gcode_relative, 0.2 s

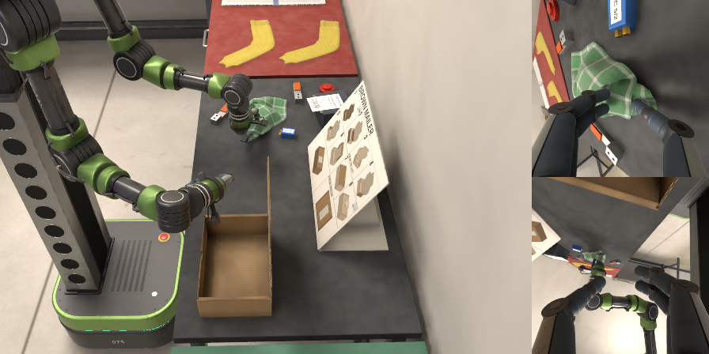R 433 -248 177, -3 82 -57, -94 -22 -26, 40, tips 0 -29 146, 12 28 146, -12 28 146. L 528 143 38, 23 63 -74, -26 -70 -67, 30, tips 0 24 146, 12 -22 147, -12 -23 147. Base. Camera 583 -1199 1151, -1 70 -71, 100 0 -1

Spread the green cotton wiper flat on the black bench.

T2 G91 G1 X3.4 Y8.3 Z0.1 A0.0 B0.0 C0.0 S29.7
